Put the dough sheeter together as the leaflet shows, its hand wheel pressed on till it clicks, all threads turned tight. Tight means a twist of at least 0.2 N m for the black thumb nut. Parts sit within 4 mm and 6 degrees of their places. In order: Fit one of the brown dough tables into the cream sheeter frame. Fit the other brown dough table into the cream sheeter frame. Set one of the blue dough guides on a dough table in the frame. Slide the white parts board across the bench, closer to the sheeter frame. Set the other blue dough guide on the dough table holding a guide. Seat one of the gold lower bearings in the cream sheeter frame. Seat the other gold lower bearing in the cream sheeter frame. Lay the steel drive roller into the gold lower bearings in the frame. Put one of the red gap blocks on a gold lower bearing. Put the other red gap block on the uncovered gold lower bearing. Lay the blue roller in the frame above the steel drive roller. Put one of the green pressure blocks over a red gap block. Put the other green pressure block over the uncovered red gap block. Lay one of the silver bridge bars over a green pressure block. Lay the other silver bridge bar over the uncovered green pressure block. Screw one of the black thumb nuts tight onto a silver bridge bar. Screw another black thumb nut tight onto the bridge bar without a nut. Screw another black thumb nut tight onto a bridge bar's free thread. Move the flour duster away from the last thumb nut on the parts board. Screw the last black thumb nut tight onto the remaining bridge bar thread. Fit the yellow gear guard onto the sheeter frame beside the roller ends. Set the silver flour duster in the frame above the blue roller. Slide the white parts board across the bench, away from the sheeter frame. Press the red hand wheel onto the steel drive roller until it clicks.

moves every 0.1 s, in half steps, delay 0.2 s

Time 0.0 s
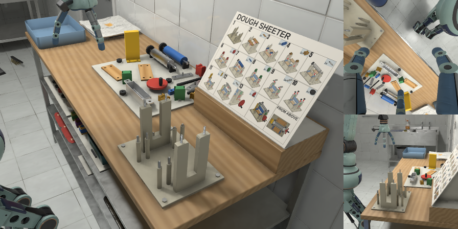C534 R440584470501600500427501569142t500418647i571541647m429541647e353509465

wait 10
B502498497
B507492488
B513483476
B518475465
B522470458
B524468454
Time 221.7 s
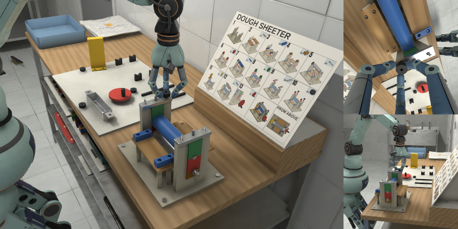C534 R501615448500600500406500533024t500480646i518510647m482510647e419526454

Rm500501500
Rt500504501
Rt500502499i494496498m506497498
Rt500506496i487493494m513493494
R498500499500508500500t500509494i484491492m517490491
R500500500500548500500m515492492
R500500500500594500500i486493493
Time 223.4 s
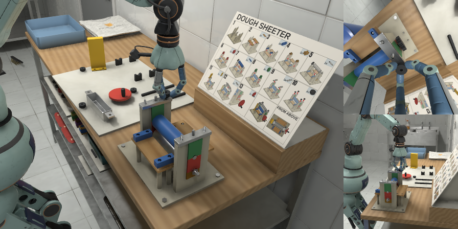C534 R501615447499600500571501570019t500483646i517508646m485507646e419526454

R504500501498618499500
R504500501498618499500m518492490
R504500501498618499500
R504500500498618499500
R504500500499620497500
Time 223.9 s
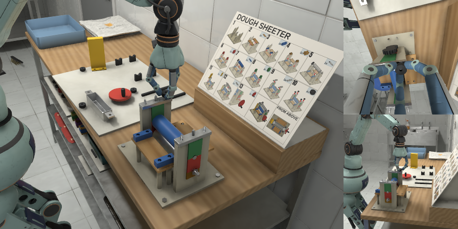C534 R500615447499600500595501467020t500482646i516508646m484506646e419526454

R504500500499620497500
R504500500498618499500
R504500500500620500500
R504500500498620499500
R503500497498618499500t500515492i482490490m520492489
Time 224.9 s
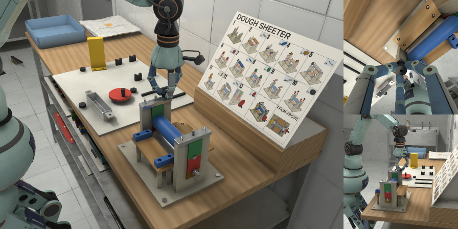C534 R501616448500600500416500446019t500484645i516509646m483507646e419526454

hold
R501500498500504500500t500512494i484491491m517493491
Rt500513494i482490490m519491490
Rt500514493i481489489m520491489
Rt500511495i486492492m515493492
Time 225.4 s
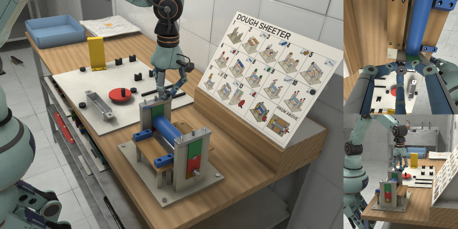C534 R501616448500600500401500485021t500483646i517510646m483508646e419526454

Rt500504499i495497498m505498498
Rt500499500i501501500m499501500
Rt500497500i503502500m497502500
Ri502501500m498501500
hold
R500498500500492500500
R500490500500450500500
R500484500500406500500
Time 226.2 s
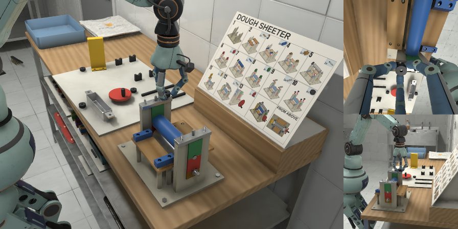C534 R501615447500600500402500482026t500480646i519511646m480509647e419526454

R500488500502386501500
R500496500502380501500
R500500500502382501500t500498500m500501500
R500500500502384501500t500498501i501501500
R500500500503382499500t500497501m500502500
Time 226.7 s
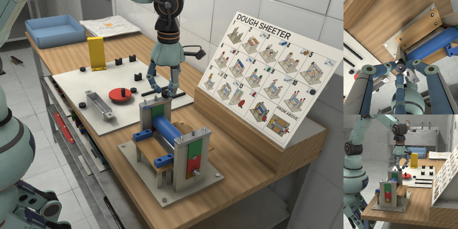C534 R501613448500600500463500407027t500480646i519511646m480510647e418525454

R500500500503382499500
R500500500500380500500
R500502500500382500500
R500502500502380501500
R500500500502380501500
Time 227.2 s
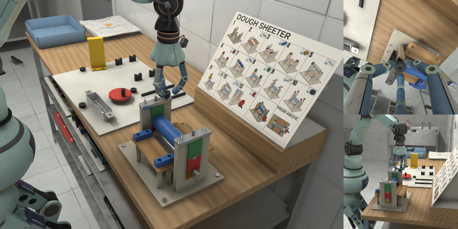C534 R501613448500600500574500433030t500477647i520512646m480512647e418525454

R500500500502382501500
R500500500502382501500
R500500500500382500500
R500500500501382498500
R500500500502382501500
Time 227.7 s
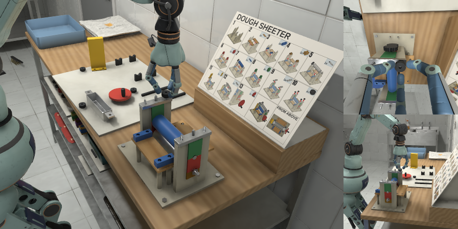C534 R501613448500600500593500538030t500477647i520512646m480512647e418525454

R500500500502382501500
R500500500502382501500
R500500500500382500500
R500500500500382500500
R500500500502380501500
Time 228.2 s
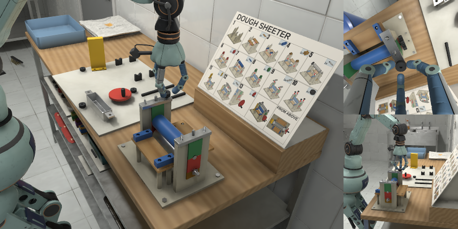C534 R501613448500600500507500600030t500477647i520512646m480512647e418525454

R500500500502382501500
R500502500503382499500
R500508500503380499500
R500514500500390500500t500505500i496498500m504497500
R500512500500432500500
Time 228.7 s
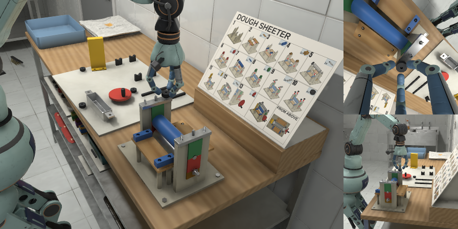C534 R501614448500600500420500559030t500477647i520512646m480512647e418525454

R500504500500474500500t500505500i496498500m505497500
Rt500505500i501500500m501500500
Rt500501500i499499499m502500499
Rt500506497i491494496m510495495
Rt500511494i483489491m517490491
Rt500515492i478487488m522487487
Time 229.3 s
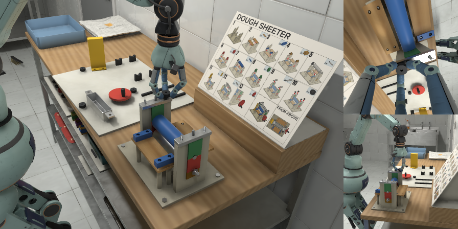C534 R501615448500600500405500532022t500483646i518511646m483510647e419526454

R500500500500510500500
R500500500500550500500m521488488
R500500500500594500500i480490489
R500500500498614499500
R502500501498618499500
R502500501498620499500
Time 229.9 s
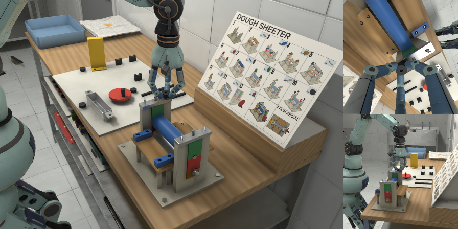C534 R501616447500600500430500572020t500484646i517509646m484509646e419526454

R502500501498618499500
R502500501500620500500
R502500501500618500500t500515492i478491488m519488488
R502500501498618499500
R504500501498618499500
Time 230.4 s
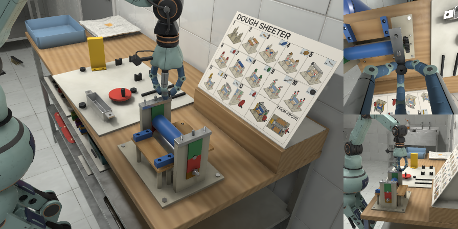C534 R501616447500600500534500594020t500483646i517509646m484509646e419525454

R504500501500620500500
R504500501500620500500
R504500500498618499500
R504500500498618499500i479492489m520490489
R504500500498620499500
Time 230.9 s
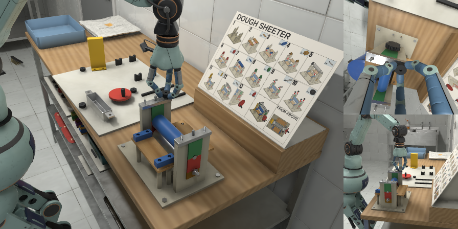C534 R500616448500600500599500511020t500482646i517509646m484507646e419525454

R504500500500620500500
R503500499500618500500
R503500499498618499500
R503500499498620499500
R503500499498618499500i481491490
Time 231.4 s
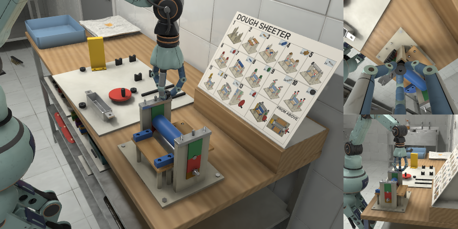C534 R501616448500600500554500416020t500482646i516509646m483507646e419526454

R503500499498618499500
R503500499498620499500
R503500499498618499500
R503500499498618499500
R501500498500618500500
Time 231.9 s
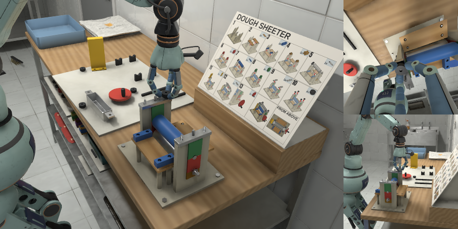C534 R501616448500600500448500415020t500483646i515510646m483508647e419526454

R501500498500610500500m522490487
R500500500498568499500
R500500500498526499500
hold
hold
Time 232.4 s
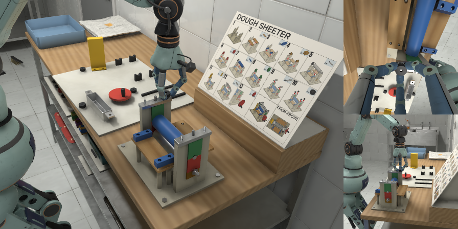C534 R501616448500600500401500484020t500484646i516510646m483508647e419526454

Rt500511494i486492492m517492491
Rt500504499i495497498m506497498
Rt500499500i501501500m499500500
Rt500497500i503502500m497502500
Rt500497500
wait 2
Rt500498500m500501500
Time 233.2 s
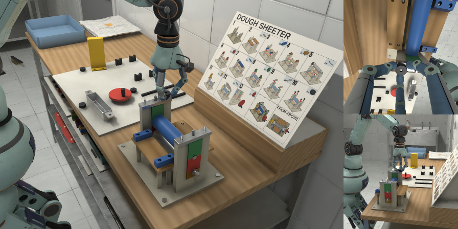C534 R501616447500600500401500484028t500480646i519512646m480510647e419526454

R500498500500492500500t500498500i501500500
R500490500502450501500t500498500
R502484501502406501500
R500488500500388500500
R500496500500382500500
R500500500502380501500
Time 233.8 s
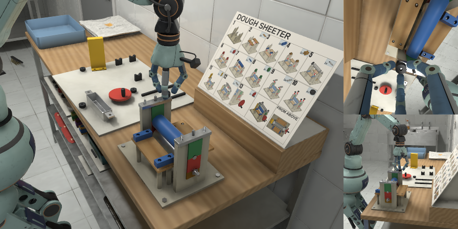C534 R501613448500600500426500433030t500478646i520512646m480511647e418525454

R500502500502380501500
R500500500502380501500
R500500500502382501500
R500500500502382501500
R500500500503380499500
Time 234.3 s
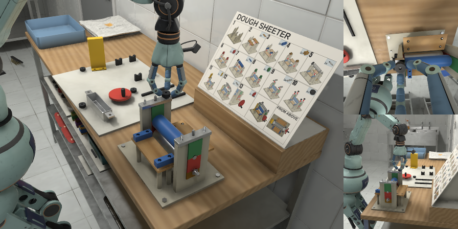C534 R501613448500600500517500401030t500478646i520512646m480511647e418525454

R500500500503382499500
R500500500500382500500
R500500500500382500500
R500500500502380501500
R500500500502382501500
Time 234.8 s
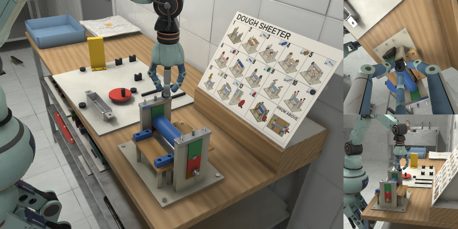C534 R501613448500600500596500472030t500478646i520512646m480511647e418525454

R500500500502382501500
R500500500500380500500
R500500500500380500500
R500500500502380501500
R500500500502380501500
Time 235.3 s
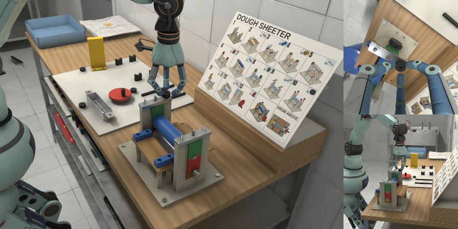C534 R501613448500600500568500574030t500478646i520512646m480511647e418525454

R500500500503382499500
R500500500501382498500
R500500500500380500500
R500502500500380500500
R500510500502380501500
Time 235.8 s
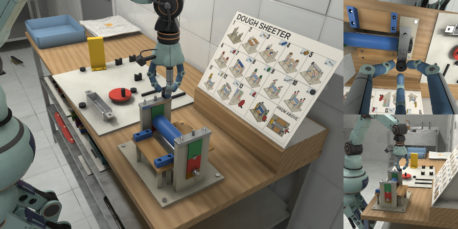C534 R501613448500600500454500589030t500478646i520512646m480511647e418525454

R500514500502390501500t500504500i496497500m505498500
R500512500500430500500
Rt500504500m505498499
Rt500504500i501500500m501500499
Rt500504501
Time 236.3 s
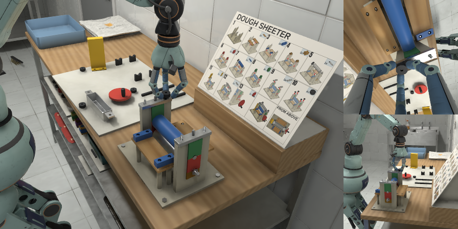C534 R501616448500600500405500533024t500481646i518511647m483510647e419526454

Rt500503499i494497498m506497498
Rt500508496i486492494m514492494
Rt500510494i483490492m517491492
R500500500500508500500
R501500498500548500500i484492492
R501498498500592500500t500510495
R500498500498616499500t500511495i482491491m517492491
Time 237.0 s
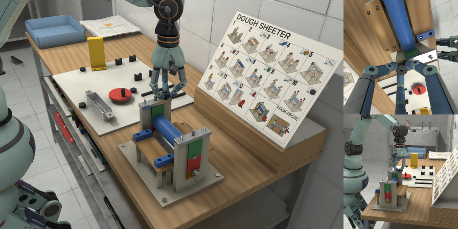C534 R501616448500600500408500539020t500483646i517509646m484508646e419526454

R500500500498620499500t500513493i480490489m519491489
R500500500498618499500t500514492i478489487m520490488
R500500500500618500500
R501498503500618500500t500514493m519490489
R501498503498620499500i478491488
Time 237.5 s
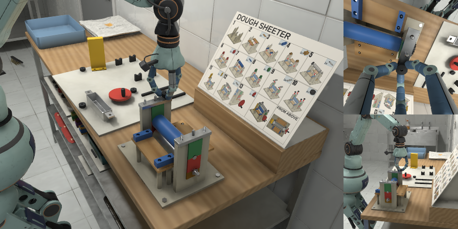C534 R501616447500600500489500599019t500483646i517509646m485508646e419526454

R501498503498618499500
R501498503500618500500
R504500501500618500500
R504500501498620499500
R504498501498618499500
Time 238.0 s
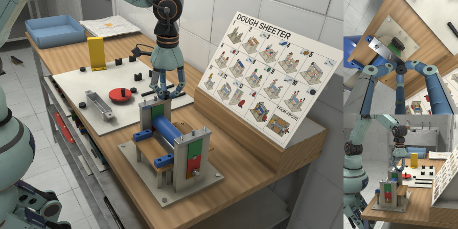C534 R500616447500600500590500543019t500483646i517508646m485507646e419526453

R504498501498618499500m519493490
R504500501498618499500
R504500501498620499500
R506500500500618500500
R506500500500618500500
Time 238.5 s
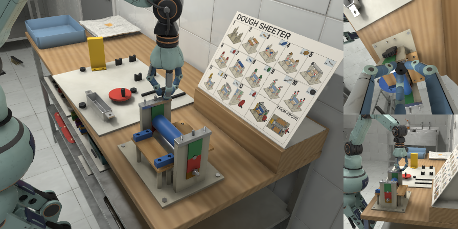C534 R500616448500600500585500447019t500482646i516509646m484507646e419526454

R504500500498618499500t500516492i481491489m521493489
R504500500498618499500
R505500498498618499500
R503500497498620499500
R503500497498620499500i481490489m522494488
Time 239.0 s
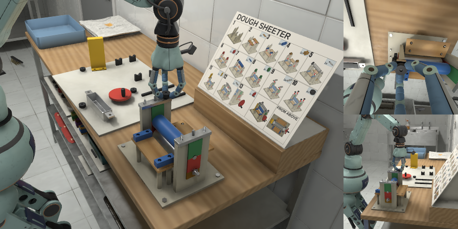C534 R500616448499600500491500400019t500483646i515509646m483507646e419526454

R503500497498620499500
R503500497498618499500
R501500498498610499500
R501500498498570499500
R501500498500526500500
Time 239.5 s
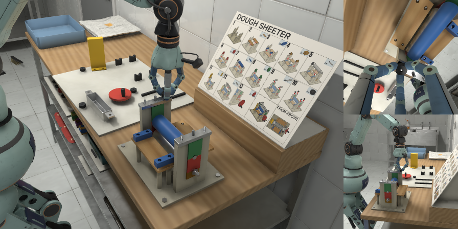C534 R501616448500600500407500464019t500484646i516510646m484508646e419526454

R501498498500504500500
hold
Rt500511495i485491492m517494492
Rt500504499i495497498m506498498
Rt500499500i501500500m499501500
Rt500497500i502502500m497502500
Rt500497499i503502499
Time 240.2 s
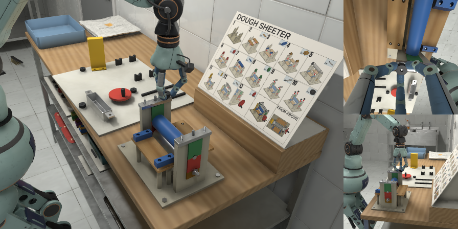C534 R501616448500600500401500484022t500483646i517510647m483509647e419526454

Ri502501500
Ri501500500
hold
R500500500500492500500
R500492500500452500500i499500500
R500484500500408500500
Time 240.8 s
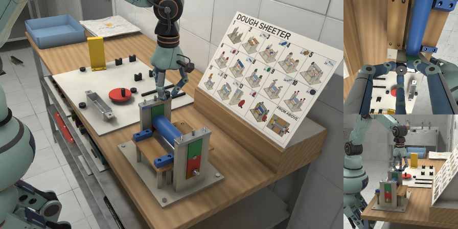C534 R501616448500600500401500483027t500480645i520512646m481510647e419526454

R500488500502386501500
R500496500502382501500
R500500500502382501500t500498501
R500500500502380501500i501500500m500501500
R500502500502382501500t500498501
